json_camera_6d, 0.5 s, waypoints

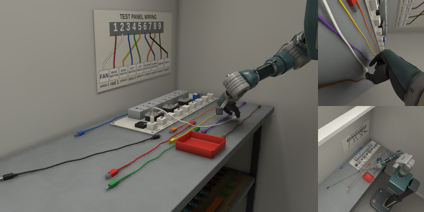R 303 32 1235, 56 59 58, -58 -23 78, 12, tips 15 28 124, 15 66 125, 6 43 74, -10 40 66, -21 39 60. Base. Camera 399, 1 -96 -28
{"arm": {"position": [0.303, 0.032, 1.235], "rotation": [-0.596, 0.773, -0.217, -0.580, -0.227, 0.782], "gripper": 0.012, "thumb": [0.015, 0.028, 0.124], "index": [0.015, 0.066, 0.125], "middle": [0.006, 0.043, 0.074], "ring": [-0.010, 0.040, 0.066], "little": [-0.021, 0.039, 0.060]}, "base": [0.000, 0.000, 0.000]}

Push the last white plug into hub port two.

{"arm": {"position": [0.303, 0.047, 1.239], "rotation": [-0.570, 0.796, -0.204, -0.593, -0.227, 0.772], "gripper": 0.010, "thumb": [0.014, 0.030, 0.124], "index": [0.015, 0.064, 0.125], "middle": [0.006, 0.043, 0.074], "ring": [-0.010, 0.040, 0.065], "little": [-0.021, 0.040, 0.059]}, "base": [0.000, 0.000, 0.000]}
